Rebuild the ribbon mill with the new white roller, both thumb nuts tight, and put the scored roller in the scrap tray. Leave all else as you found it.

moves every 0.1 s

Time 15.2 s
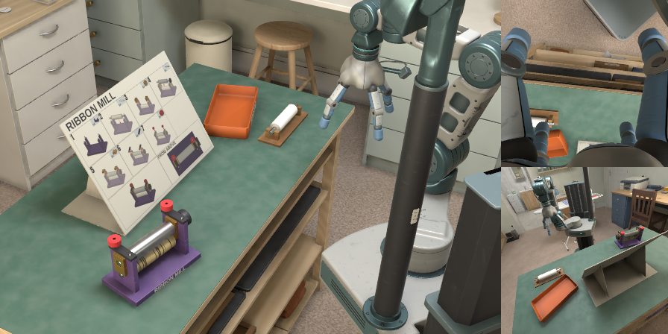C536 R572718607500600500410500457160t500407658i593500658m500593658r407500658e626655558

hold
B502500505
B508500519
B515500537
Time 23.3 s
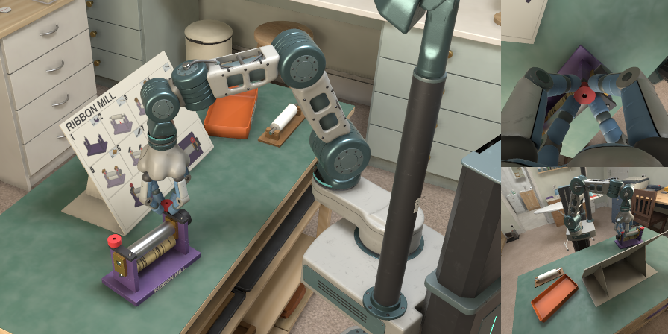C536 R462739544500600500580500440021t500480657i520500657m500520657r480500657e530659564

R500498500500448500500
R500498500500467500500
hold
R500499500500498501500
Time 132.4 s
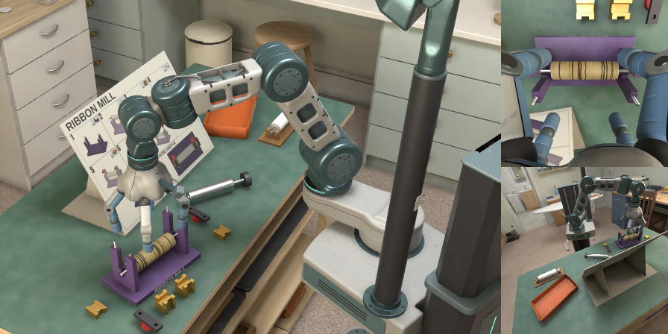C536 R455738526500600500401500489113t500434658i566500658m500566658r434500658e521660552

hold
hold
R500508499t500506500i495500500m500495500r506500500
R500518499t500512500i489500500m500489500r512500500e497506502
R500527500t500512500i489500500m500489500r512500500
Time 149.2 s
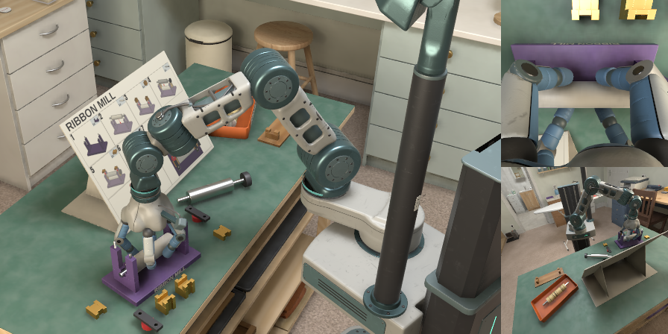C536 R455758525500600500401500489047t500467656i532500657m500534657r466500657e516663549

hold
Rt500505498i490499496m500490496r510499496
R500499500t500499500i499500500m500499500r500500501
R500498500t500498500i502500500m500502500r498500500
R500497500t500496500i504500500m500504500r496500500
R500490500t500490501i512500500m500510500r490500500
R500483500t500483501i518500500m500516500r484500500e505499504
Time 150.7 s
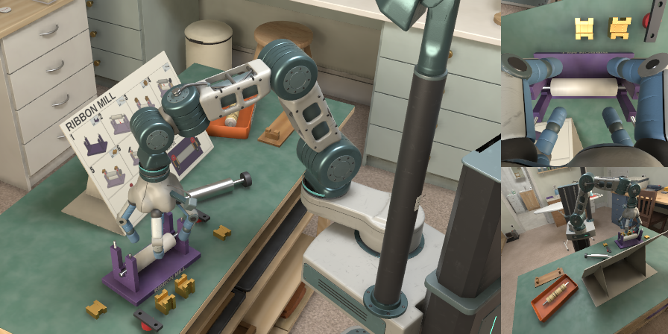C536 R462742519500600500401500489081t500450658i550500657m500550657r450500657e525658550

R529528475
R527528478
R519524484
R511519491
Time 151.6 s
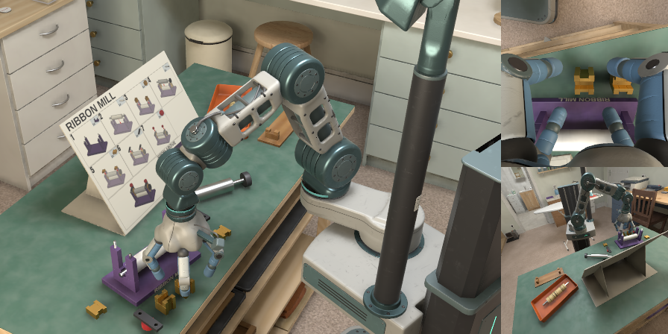C536 R474757509500600500401500489081t500450658i550500657m500550657r450500657e527658546

R500508501t500507500i494500500m500494500r506500500
R500516501t500513500i488500500m500488500r512500500
R499518500t500513500i488500500m500488500r512500500
R500514500t500513500i488500500m500488500r512500500
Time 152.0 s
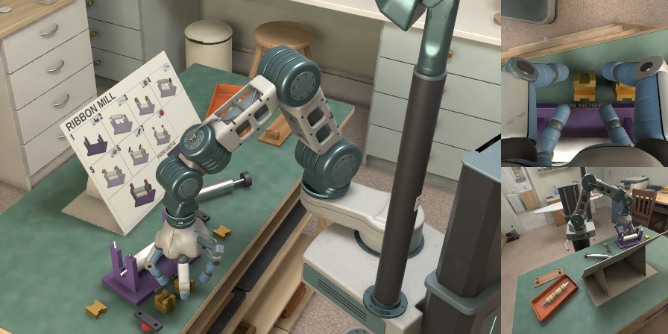C536 R474762510500600500401500489060t500462658i541500658m500541657r459500658e525659544

R501508500t500513500i488500500m500488500r512500500
Rt500506500i488500500m500488500r512500500
R500500500t500503499i495500500m500495500r505500500
Rt500500499i495500500m500500499r502500500
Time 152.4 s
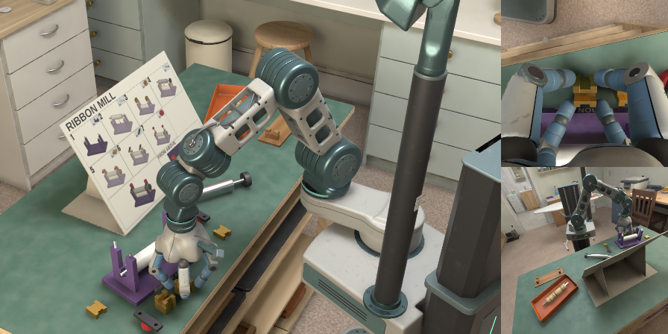C536 R474764509500600500401500489041t500471658i529500658m500531658r470500658e524660544

Rt500505498i496500498m500495498r504500498
R500498501t500508497i491500496m500490496r509500496
R500489501t500510497i487500495m500485495r514500495
R499477502r513500495
R498465507i488500495
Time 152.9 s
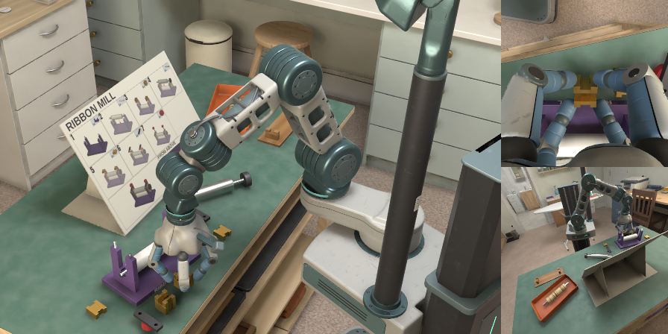C536 R474758510500600500401500489038t500473657i528500657m500530658r471500657e526658545

R496457515
R494455525
R492458533
R491462538
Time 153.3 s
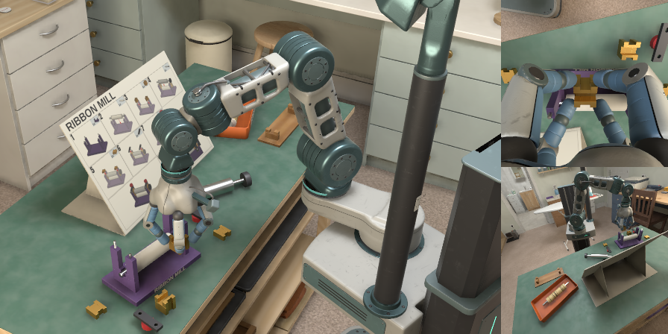C536 R471739521500600500401500489038t500473657i528500657m500530658r471500657e532655553

R490466540
R490476541
R490488540
R493504527
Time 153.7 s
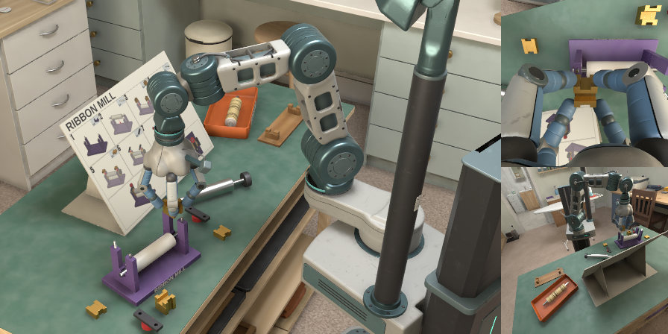C536 R466731538500600500401500489038t500473657i528500657m500530658r471500657e535654560

R497515512
R500513502
hold
hold
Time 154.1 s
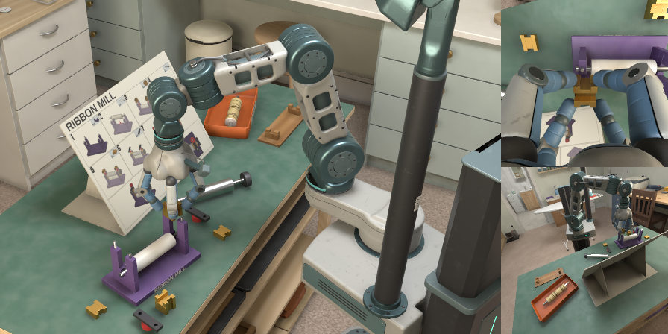C536 R466735540500600500401500489038t500473657i528500657m500530658r471500657e534655560

hold
R500500500
R502501501
R503502502500499500500
R503502502
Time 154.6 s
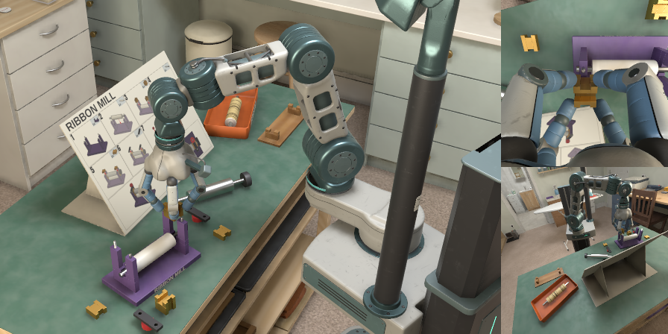C536 R467736540500600500401500489038t500473657i528500657m500530658r471500657e534655561

R502502501
hold
R500500500
R499500501
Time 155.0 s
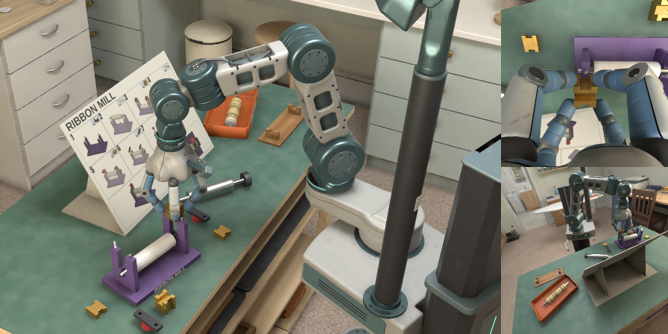C536 R467737540500600500401500488038t500473657i528500657m500530658r471500657e534655561

Ri488501495r513501495
R499500500
R500500499i488501495r513501495
R501500499i488501495r513501495
R502500499i488501495m499486495r513501495
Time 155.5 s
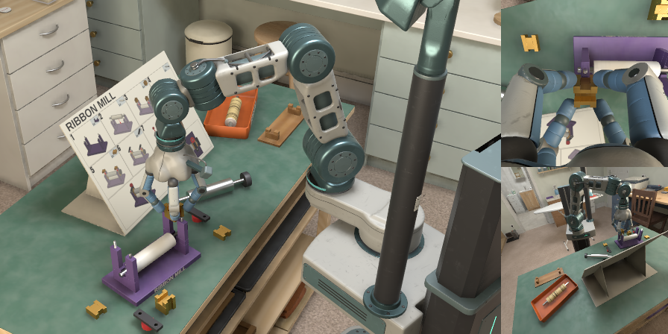C536 R467737540500600500401500488038t500473657i528500657m500530658r471500657e534655561

Ri488501495m499486495r513501495
R500500500i488502495m499486495r513502495
R500501501i488502495m499486495r513502495
R500503501i488502495m499486495r513502495
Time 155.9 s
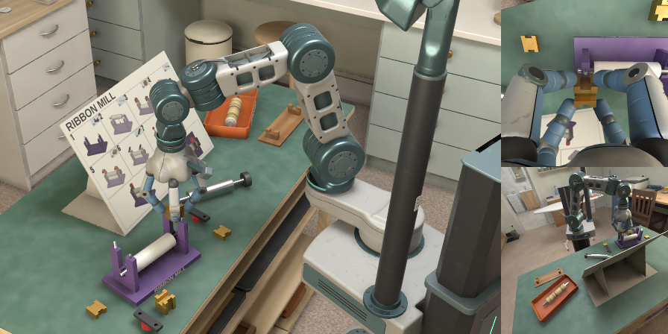C536 R467738540500600500401500488038t500473657i528500657m500530658r471500657e534655561

R500504500i488502495m499486495r513502495
R500504500i488502495m499486494r513502495
R500505500i488502495m499486494r513502495
R500505500i488502495m499486495r513502495
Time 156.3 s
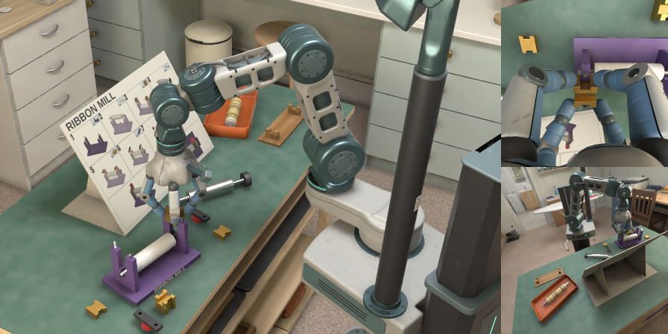C536 R467740540500600500401500488038t500473657i528500657m500530657r471500657e533655561

R500505500t500508497i488502495m499486495r513502495
R501504500i488502495m499486495r513502495
R501504500i488502495m499486495r513502495
R500504500i488502495m499486495r513502495
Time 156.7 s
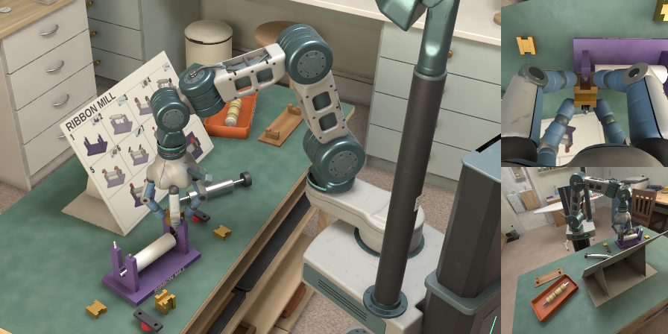C536 R467742540500600500401500488038t500473657i528500657m500530658r471500657e533655561

R500505500i488502495m499486495r513502495
R500505500i488502495m499486495r513502495
R500504500i488502495m499486495r513502495
R500504500i488502495m499486495r513502495
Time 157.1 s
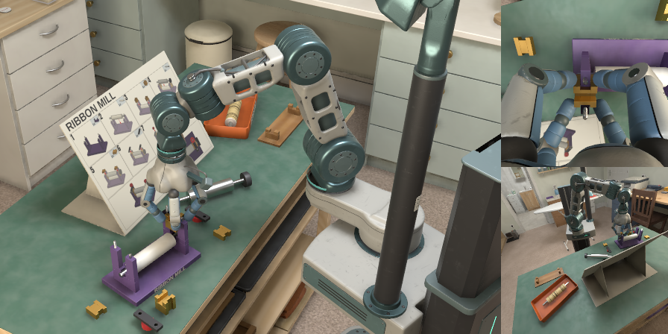C536 R467744540500600500401500488038t500473657i528500657m500530658r471500657e532655560

R500505500t500507498i488502495m499486495r513502495
R500505500i488502495m499486495r513502495
R501504500i488502495m499486494r513502494
R501504501i488502495m499486494r513502494
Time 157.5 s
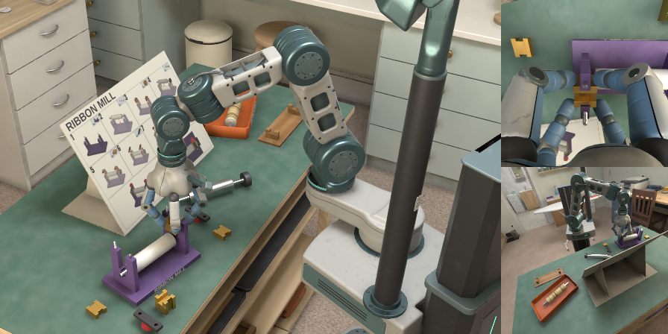C536 R467747540500600500401500488038t500473658i528500657m500530657r472500657e532656560

R500505501i488502495m499486495r513502495
R500505500i488502495m499486495r513502495
R500504500i488502495m499486495r513502495
R500504500i488502495m499486495r513502495
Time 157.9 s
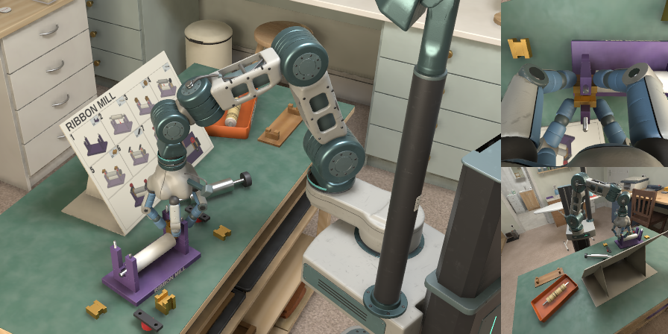C536 R467749540500600500401500488038t500473658i528500657m500530657r471500657e531656560

R500503500i488502495m499486495r513502495
Ri488502495m499486495r513502495
R500501500i488502495m499486495r513502495
Ri488502495m499486495r513502495
Ri488502495m499486495r513502495
Rt500504499i494501498m499493498r507501498
Rt500501500i500500501m500501500r500500499
R500500500t500498500i502500500m500502500r498500500
R500499500t500496500i504500500m500504500r496500500
R500494500t500488499i510500499m500510499r490500500
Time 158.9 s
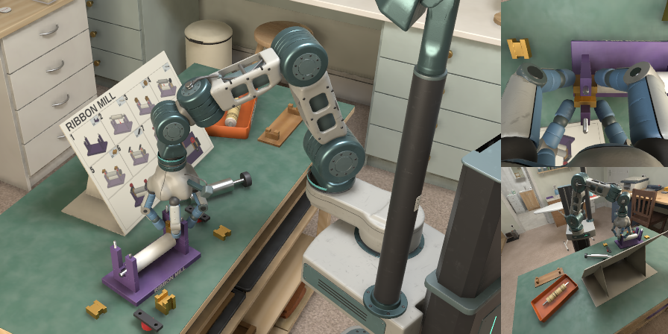C536 R467749540500600500401500488045t500470658i531500658m500534658r468500657e531656560

R500487500t500477499i521500500m500520500r479500500
R500480500t500482500i517500500m500515500r483500500
R500475499t500490500r490500500
R500473489
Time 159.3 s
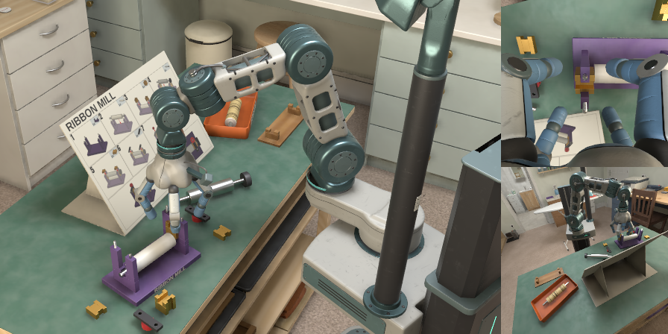C536 R467740540500600500401500489080t500450658i549500658m500549658r451500658e533655561

R499475474
R497483460
R496493452
R496500449500501500500
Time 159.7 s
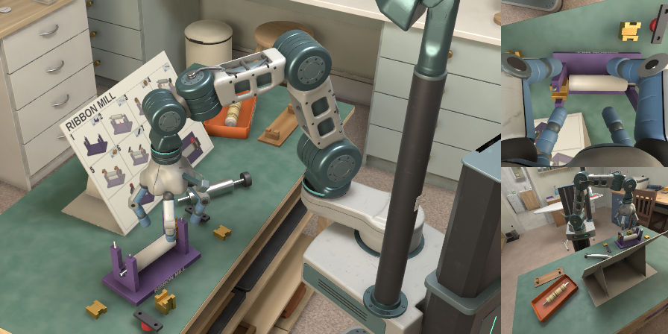C536 R466734522500600500401500489081t500450658i550500658m500550658r451500658e531655554

R496504449
R496511451
R497521456
R498532466
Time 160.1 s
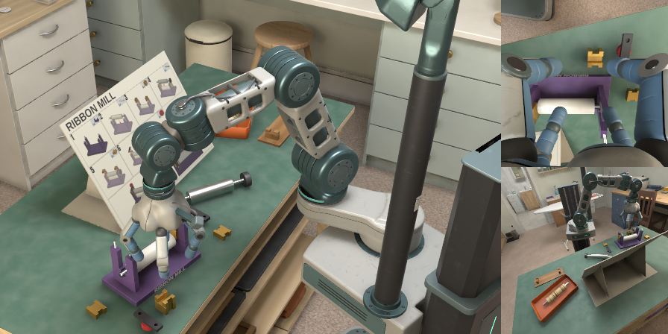C536 R465741502500600501401500489081t500450658i550500658m500550658r451500658e525658542

R498540478499501500500e485512486
R499539489e487512492
R500531496
R501520499
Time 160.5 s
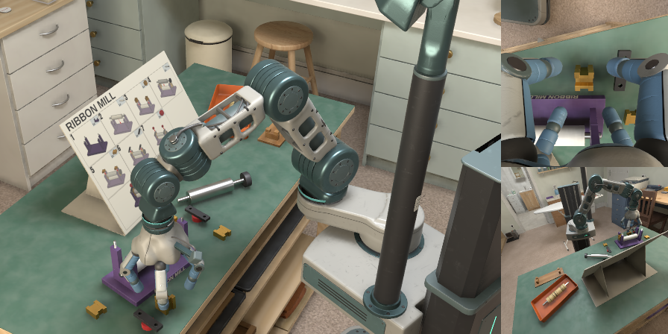C536 R465755498501600500400501490081t500450658i550500658m500550658r451500658e519662536

hold
hold
hold
R500500500
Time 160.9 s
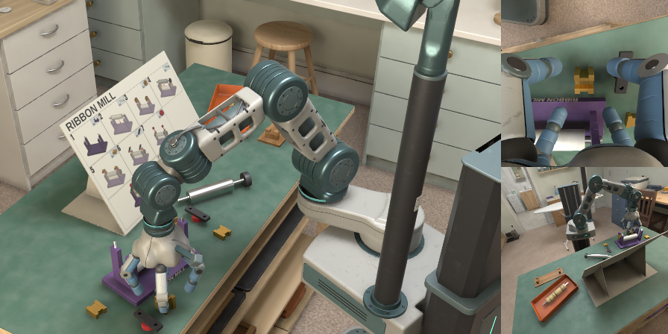C536 R465756498500600500400500490081t500450658i550500658m500550658r451500658e519663536

R500505501t500512500i488500500m500488500r512500500
R500513501
R500517501t500513500i487500500m500488500r512500500
R500516500t500513500i487500500m500487500r513500500
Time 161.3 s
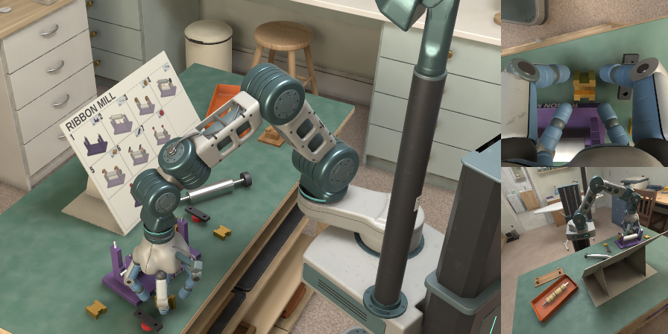C536 R465762498500600500400500490055t500464658i537500658m500538658r463500658e517664536

R501511500t500513500i487500500m500488500r512500500
R500505500t500502500i495500500m500494500r505500500
R500501500t500503498i494500498m500494498r506500498
Rt500506497i491500496m500491496r509500496
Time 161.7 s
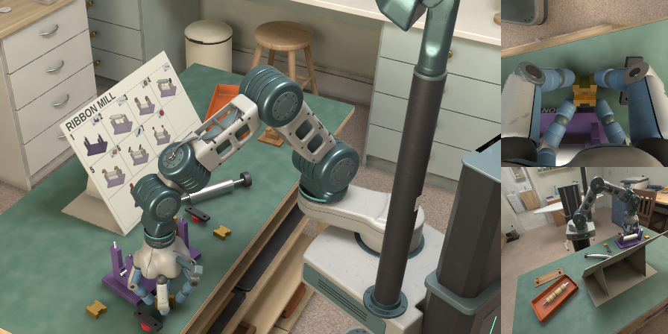C536 R465764498500600500400500490040t500471657i530500658m500530657r471500657e517665535

Rt500509497i488500495m500488495r512500495
Rt500507497
R500494500
R500484500
R499471501
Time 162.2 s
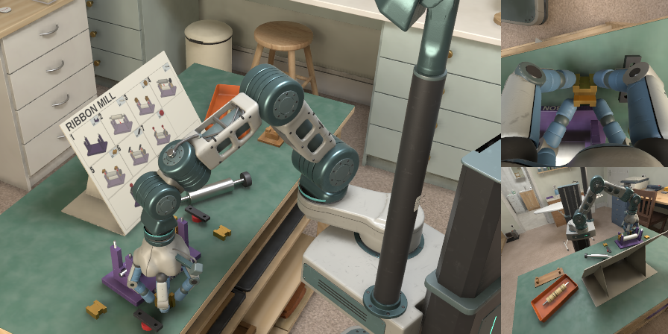C536 R465761498500600500400500490038t500472656i529500657m500529657r472500657e517664536

R497459502t500506498
R493453504
R487452507501499500500
R479456511
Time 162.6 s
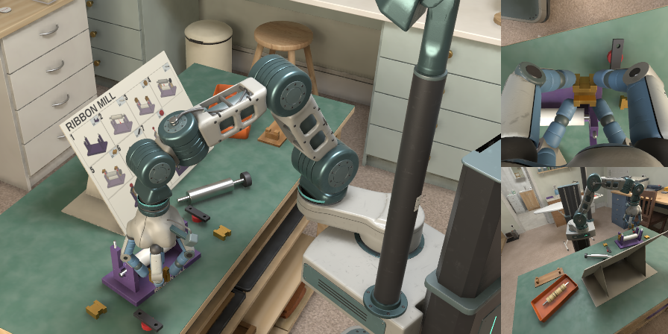C536 R462743500500600500401500490038t500472657i529500657m500529657r472500657e520660538

R471462516
R465474520
R462487522500500500500
R468501518
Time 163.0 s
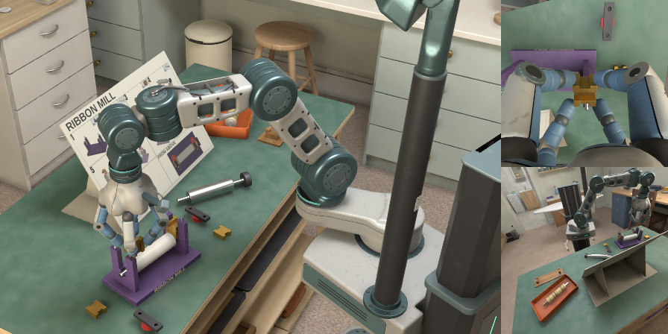C536 R448731507500600500401500490038t500472657i529500657m500529657r472500657e513664538

R481513511
R492514504
R498507501
hold
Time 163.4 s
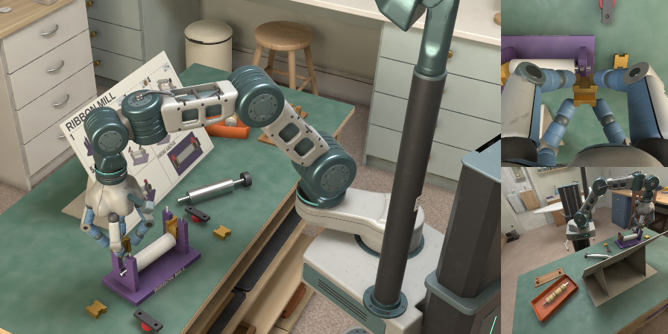C536 R442736510500600500401500489038t500472657i529500657m500529657r472500657e509667538

hold
hold
R500500500
R501501501
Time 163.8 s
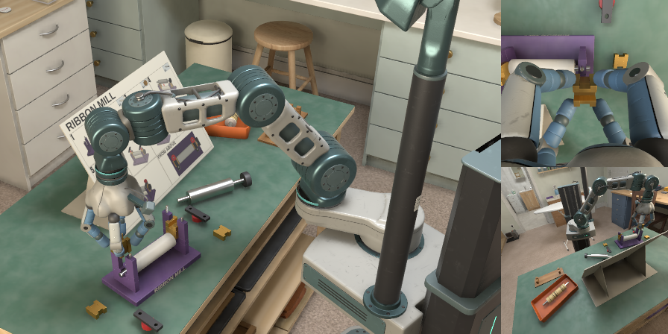C536 R442736510500600500401500489038t500472657i529500657m500529657r472500657e509666538

R502502502
R503502502
R502502501
hold
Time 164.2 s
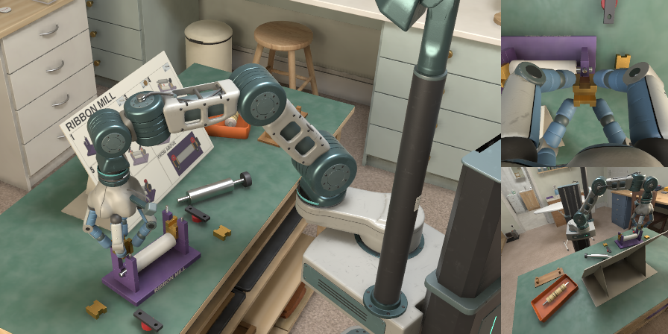C536 R443737511500600500401500489038t500472657i529500657m500529657r472500657e509666539

R500500501
R499500501
hold
R499500499
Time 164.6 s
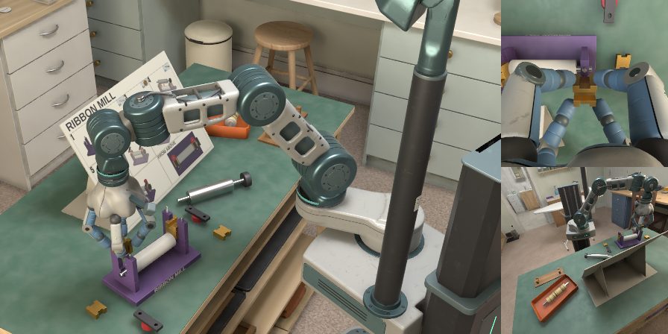C536 R443737511500600500401500489038t500472657i529500657m500529657r472500657e509666539

R500500499
R501500499
R502500500
hold
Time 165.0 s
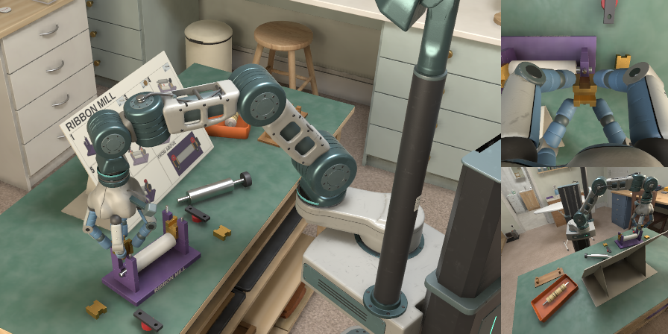C536 R443737511500600500401500489038t500472657i529500657m500529657r472500657e509666538

hold
R500501500
R500503500
R500504500
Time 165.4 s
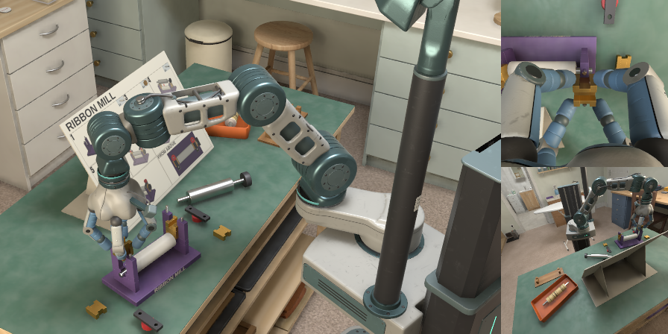C536 R443738511500600500401500489038t500472657i529500657m500529657r472500657e509666539

R500504501
R500504501i489501495r510501495
R500505500i489501495r510501495
R500505500i489501495r510501495
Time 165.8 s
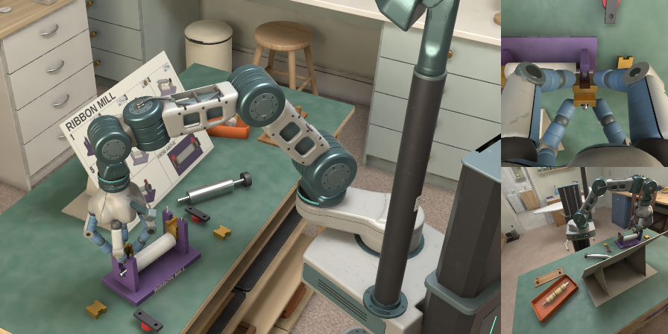C536 R443741511500600500401500489038t500472657i529500657m500529657r471500656e509667539

R500504500i489501495r511501496
R501504500i489501495r510501496
R501504500i489501496r510501496
R500505500i489501496r511501496
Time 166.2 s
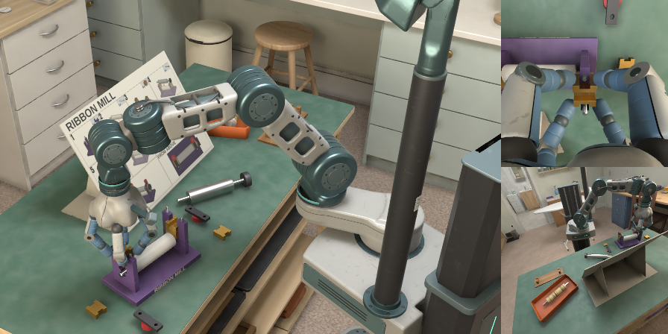C536 R443743511500600500401500489038t500472657i529500657m500529657r471500656e509667539

R500505500i489501496r511501496
R500504500i489501496r510501496
R500504500i489501496r510501496
R500505500i489501496r510501496
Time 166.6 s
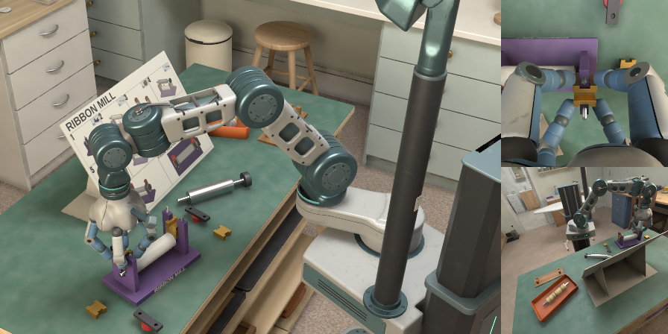C536 R443745511500600500401500489038t500472657i529500657m500529657r471500656e508667539

R501505500i489502496r510502496
R501504500i489502496r510502496
R500504500i489502495r510502496
R500505501i489502495m500489495r510502496
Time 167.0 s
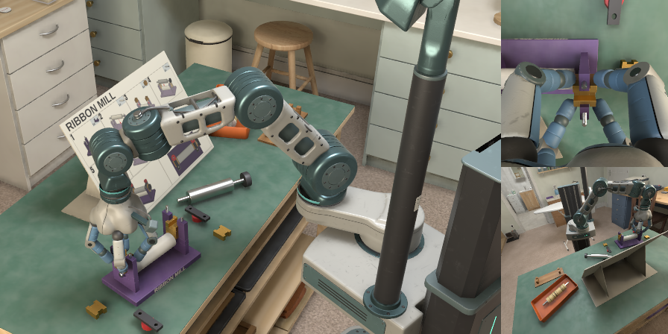C536 R443747511500600500401500489038t500472657i529500657m500529657r471500656e508668538

R500505501i489502496r510502496
R500504500i489502496r510502496
R500504500i489502496r510502496
R500503500i489502496r510502496
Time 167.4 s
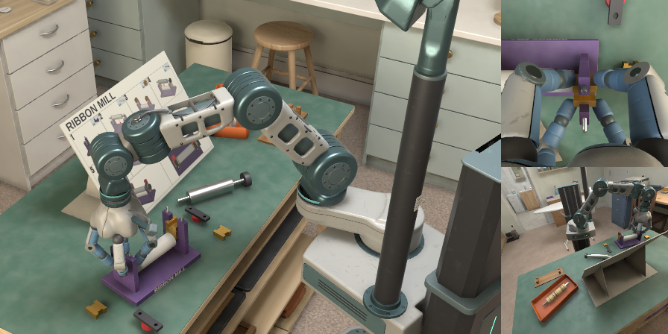C536 R443749511500600500401500489038t500472657i529500657m500529657r471500656e508668538

Ri489502496r510502496
Ri489502496r510502497
Ri489502496r510502496
Ri489502496r510502496
R501501500t500503499i494501498m500494498r505501498
Rt500499500i499500500m500499500r499500500
R500500500t500498500i502500500m500502500r498500500
R500499500t500496500i504500500m500504500r496500500
R500494500t500489500i511500500m500511500r489500500
R501485500t500477500i523500500m500523500r477500500
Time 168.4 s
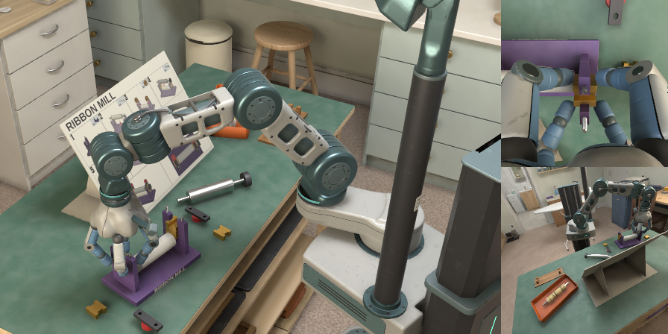C536 R443749511500600500401500489049t500466657i534500657m500534657r466500657e508668538

R501477501t500474501i526500501m500526501r474500501
R501471502m500519500
R504469510500502500500
R511468523500504500500
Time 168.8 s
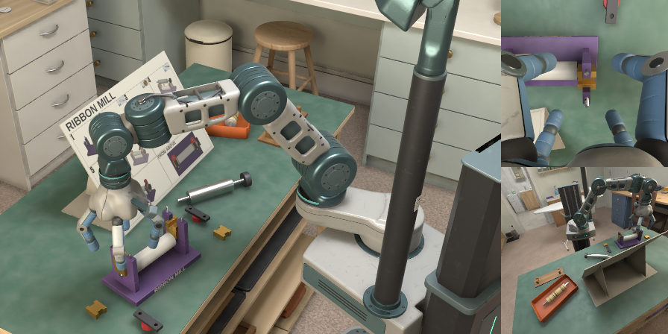C536 R444737512500600500400500490098t500441658i558500658m500558657r442500658e510665540

R518475538500505499500
R522487545500505499500
R524497549500505499500
R525501550500505499500
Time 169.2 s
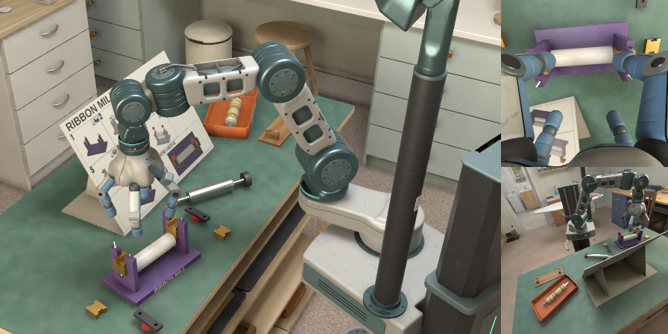C536 R452731530500600500400500498100t500440658i559500658m500560657r441500658e521659552

R524501550501506499500
R524502550501506499500e526493529
R524502550500506499500
R525501551500507499500
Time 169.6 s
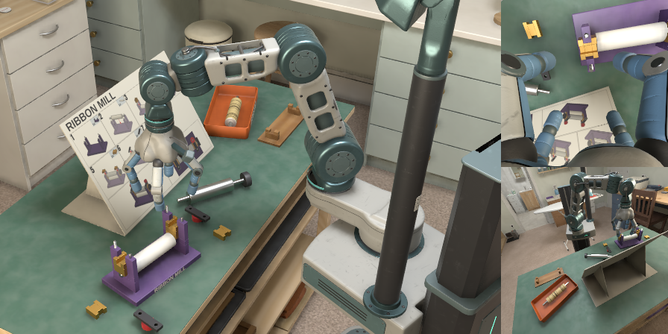C536 R462732552500600500400500507100t500440658i559500658m500560657r441500658e532655564

R524501549500507499500
R524501549501506499500
R525501551501506500500
R524502550500506500500
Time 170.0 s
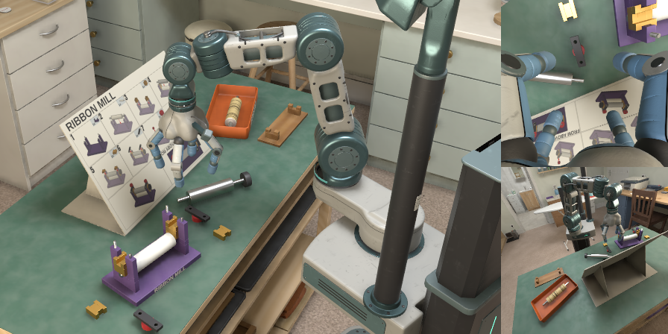C536 R472732573501600501401501516100t500440658i559500658m500560657r441500658e543653573

R523507548500506499500
R522516545501506499500
R518529537501506499500
R513540525500505500500
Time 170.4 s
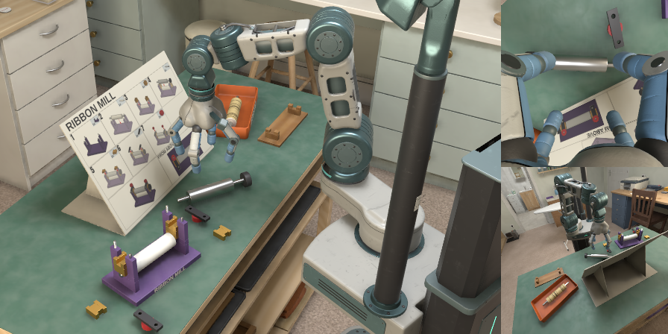C536 R481739592502600501403501525100t500440658i559500658m500560657r441500658e548653579

R506542514500504500500
R503534506501503500500
R501521501
hold
